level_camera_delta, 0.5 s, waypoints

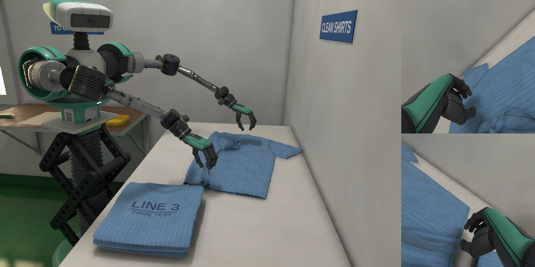R 22 495 1075, 17 98 -6, 93 -18 -31, 24, tips 15 27 124, 21 66 125, 4 67 125, -12 66 122, -28 69 109. L 239 486 1507, 18 98 -6, -93 19 31, 26, tips 15 -27 124, 21 -67 125, 4 -68 125, -13 -66 122, -28 -68 109. Base. Camera 589, 0 32 95, 100 0 0

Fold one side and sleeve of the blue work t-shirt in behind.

R467508516503500510480t501510497i500494499m500496499r500498500l500498500 L417502575504500512480t501489498i500507499m500505500r500500500l500500500
